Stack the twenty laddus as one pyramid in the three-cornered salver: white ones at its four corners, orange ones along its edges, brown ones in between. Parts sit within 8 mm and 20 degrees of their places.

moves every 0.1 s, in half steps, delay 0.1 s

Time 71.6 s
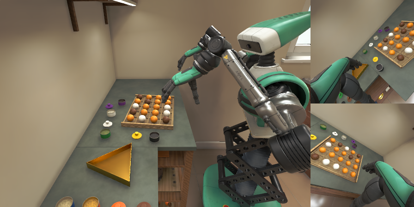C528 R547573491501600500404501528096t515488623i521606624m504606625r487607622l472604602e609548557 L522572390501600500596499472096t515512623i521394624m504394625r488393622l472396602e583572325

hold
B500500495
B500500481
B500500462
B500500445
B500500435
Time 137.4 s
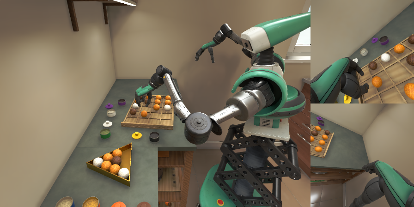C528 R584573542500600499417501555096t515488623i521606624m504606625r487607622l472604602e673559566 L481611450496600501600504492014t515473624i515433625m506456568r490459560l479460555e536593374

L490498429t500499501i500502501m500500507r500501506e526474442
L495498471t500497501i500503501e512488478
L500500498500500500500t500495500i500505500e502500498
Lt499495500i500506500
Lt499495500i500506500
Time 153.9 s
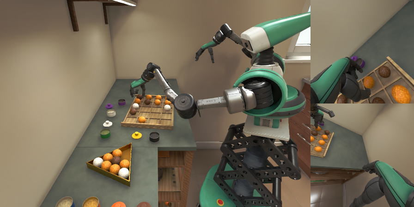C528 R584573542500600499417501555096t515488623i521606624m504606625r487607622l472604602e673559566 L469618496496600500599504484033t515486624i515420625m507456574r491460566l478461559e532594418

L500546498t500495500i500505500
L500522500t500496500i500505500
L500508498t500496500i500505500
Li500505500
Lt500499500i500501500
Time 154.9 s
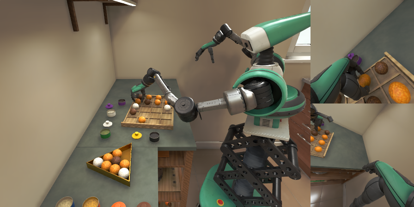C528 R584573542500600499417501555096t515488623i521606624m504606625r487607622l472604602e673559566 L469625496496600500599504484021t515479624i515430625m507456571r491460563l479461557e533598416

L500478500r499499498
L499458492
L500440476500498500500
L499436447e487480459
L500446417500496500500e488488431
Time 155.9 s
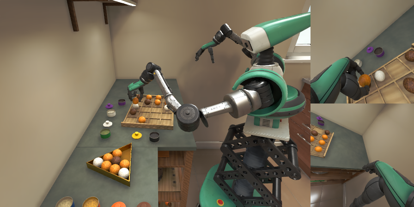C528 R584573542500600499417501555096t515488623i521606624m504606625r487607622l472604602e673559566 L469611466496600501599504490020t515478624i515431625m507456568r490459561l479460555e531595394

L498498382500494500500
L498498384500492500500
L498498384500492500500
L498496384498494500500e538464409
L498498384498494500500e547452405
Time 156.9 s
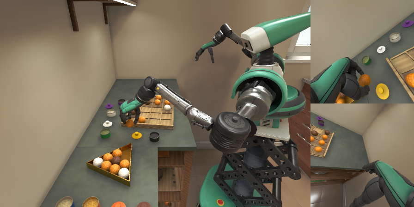C528 R584573542500600499417501555096t515488623i521606624m504606625r487607622l472604602e673559566 L468611408496600500600504501020t515478624i515431625m507456568r490459561l479460555e551577348

L498496386500494500500
L497504388500494500500
L497512392500494500500
L497524412498494500500
L500530445
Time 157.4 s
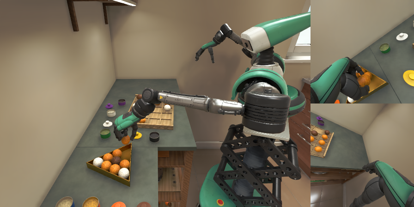C528 R584573542500600499417501555096t515488623i521606624m504606625r487607622l472604602e673559566 L467613380496600500600504507020t515478624i515431625m507456568r490459561l479460555e567554340

L500526476t501496500m500500499r500499499l500500499
L499514492
hold
hold
hold
hold
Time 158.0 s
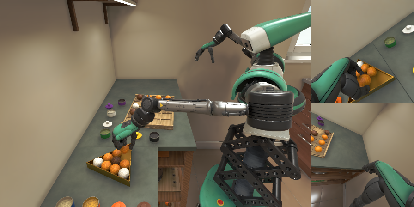C528 R584573542500600499417501555096t515488623i521606624m504606625r487607622l472604602e673559566 L467617375497600499600503508019t516478624i515431625m507456567r490459560l478460554e568553340

hold
L502498502
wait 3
L500512500
L498526500
L498536500
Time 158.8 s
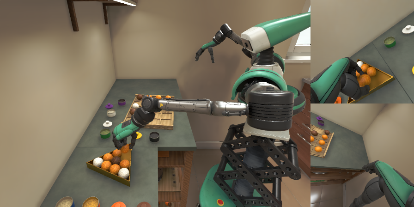C528 R584573542500600499417501555096t515488623i521606624m504606625r487607622l472604602e673559566 L467617376497600499600504508019t516478624i515431625m507456567r490459560l478460554e568553340

L498536500
L500528500
L502518500
hold
hold
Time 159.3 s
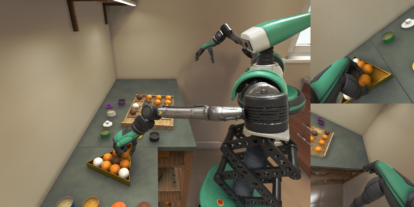C528 R584573542500600499417501555096t515488623i521606624m504606625r487607622l472604602e673559566 L467625375497600499600503508019t516478624i515431625m507456567r490459560l478460554e567555340

hold
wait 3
L498498498
Lt500496499i501504500
L500498500
hold
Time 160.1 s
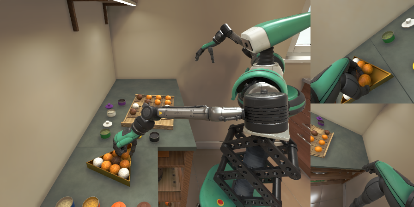C528 R584573542500600499417501555096t515488623i521606624m504606625r487607622l472604602e673559566 L467625375497600499600503508019t516477624i515431625m507456567r490459560l478460554e567555340

hold
Lt500498500i500502500
L500498500t500500501i499500500
L500496500t500501500i500499500
L500490500t500502500i500498500
L500478500i500498500
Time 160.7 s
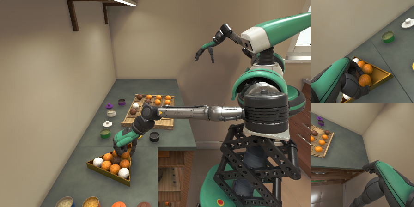C528 R584573542500600499417501555096t515488623i521606624m504606625r487607622l472604602e673559566 L467625375497600499600503508020t515478624i515430626m507456567r490459560l478460554e567555340

L501462506t500507500i500492500m500500503r500500502l500500502
L503446531t500507500i500491500m500500505
L502440559m500500505
L501456589500502500500t500503500m499500504r500500502l500500502
L501476608500504498500r500500502
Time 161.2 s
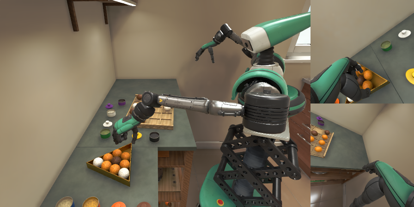C528 R584573542500600499417501555096t515488623i521606624m504606625r487607622l472604602e673559566 L467614383496600499600504508032t515486624i515420626m507457572r490459562l478460556e566555340

L502494618502504498500r500500502
L500498616502504500500r500500502l501500501
L500504616500504500500e431622557
L500502616500506500500r500501501
L499502620500506500500r500501501l500501501
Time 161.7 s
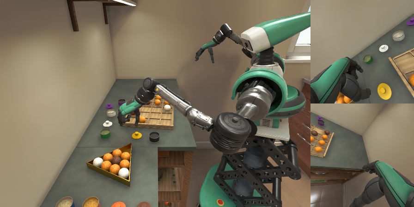C528 R583573542500600499417501555096t515488623i521606624m504606625r487607622l472604602e673559566 L467612412497600500600503504034t515487624i515420626m506457574r490459565l479460558e552577348

L501502620500506500500
L501502622500506500500
L501502620500506500500
L502502618l501500501
L502502618500504500500
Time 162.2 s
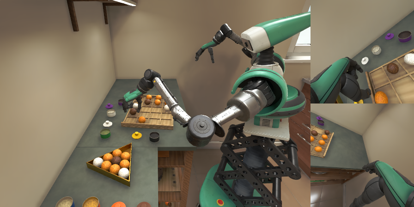C528 R584573542500600499417501555096t515488623i521606624m504606625r487607622l472604602e673559566 L467612442497600500600503499034t515487624i515420626m506457574r490460566l478461559e538594372

L501502620500506500500
L500504618
L500510614502504500500e484496593
L500520604502504500500
L501528573
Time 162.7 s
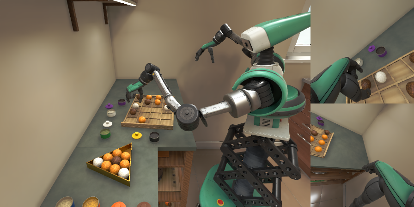C528 R584573543500600499417501555096t515488623i521606624m504606625r487607622l472604602e673559566 L467613472497600500600503495034t515487624i515420626m506457574r490460566l479461560e531596397

L501530541
L500520514
L500508502
hold
hold
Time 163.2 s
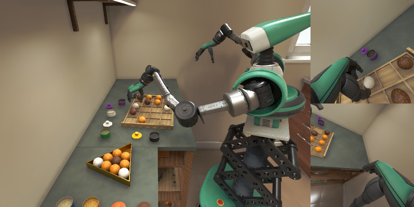C528 R584573542500600499417501555096t515488623i521606624m504606625r487607622l472604602e673559566 L467618480497600500600503494034t515487624i515420626m506457574r490460566l479461560e531597405

hold
L500524498t500495500i500505500
L500544498
L500544498t500495500i500505500
L500522500t500496500i500506500
L500508500t500496500i500506500
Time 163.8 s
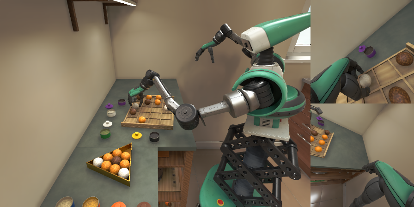C528 R583573542500600499417501555096t515488623i521606624m504606625r487607622l472604602e673559566 L467624480497600500600503494026t515482624i515425626m506457574r490460566l479461560e532600404

Lt500496500i500506500
L500500500t500501500i500502500
Lt500496499i500506498m500500499r500500499l500500499
Lt500495499m500500497r500500497l500500497
Lt500493499i500506499
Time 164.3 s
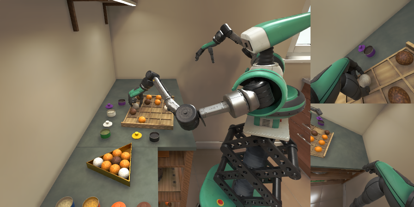C528 R584573542500600499417501555096t515488623i521606624m504606625r487607622l472604602e673559566 L467625480497600500600503494022t515480624i515430625m506457573r490460565l479461559e533600404

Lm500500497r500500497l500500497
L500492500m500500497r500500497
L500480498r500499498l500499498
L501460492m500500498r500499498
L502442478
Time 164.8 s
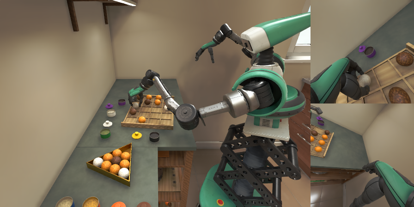C528 R584573542500600499417501555096t515488623i521606624m504606625r487607622l472604602e673559566 L467623479497600501600504494020t515479624i515430625m506457569r490459561l478460555e532600404

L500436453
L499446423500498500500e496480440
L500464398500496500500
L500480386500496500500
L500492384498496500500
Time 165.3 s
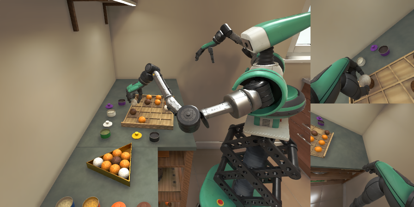C528 R584573542500600499417501555096t515488623i521606624m504606625r487607622l472604602e673559566 L467611463496600501600504496019t515478624i515431625m506457568r490459560l478460555e532596393

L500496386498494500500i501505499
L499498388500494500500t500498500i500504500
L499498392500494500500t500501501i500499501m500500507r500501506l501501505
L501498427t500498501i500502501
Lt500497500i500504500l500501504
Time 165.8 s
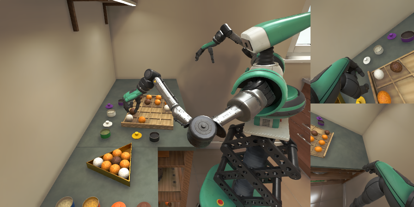C528 R584573542500600499417501555096t515488623i521606624m504606625r487607622l472604602e673559566 L467611435496600500600504501013t515474624i516435625m506457571r490460563l479460557e538594370

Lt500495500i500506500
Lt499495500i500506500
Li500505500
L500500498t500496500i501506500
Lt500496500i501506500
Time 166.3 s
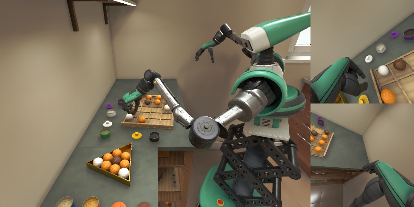C528 R584573543500600499417501555096t515488623i521606624m504606625r487607622l472604602e673559566 L467611434496600500600504501003t515468624i516443626m506457574r490460566l478461560e540593367

Lt500495500i501505500
L500498502t500501500i499496500
L499498506500498500500t500508500i498483501
L496500511500496500500t500514500i498480500
L492500521500496500500t500517500i499481499
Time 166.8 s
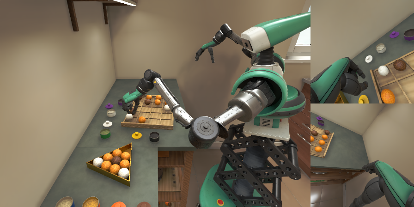C528 R584573542500600499417501555096t515488623i521606624m504606625r487607622l472604602e673559566 L467610434496600500600504501007t515469624i515437627m506457575r490460566l478461560e539593368

L488500532500496500500t500515500i500486499
L485500542500494500500
L483504550500494500500
L483512552500494500500
L486522546500496500500
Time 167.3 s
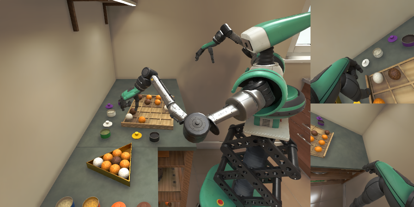C528 R584573542500600499417501555096t515488623i521606624m504606625r487607622l472604602e673559566 L463611444497600500600503506033t515486624i515420626m506457575r490460566l478461560e535595378

L489530529500496500500
L494530513
L497524504
L500516502
L502508500
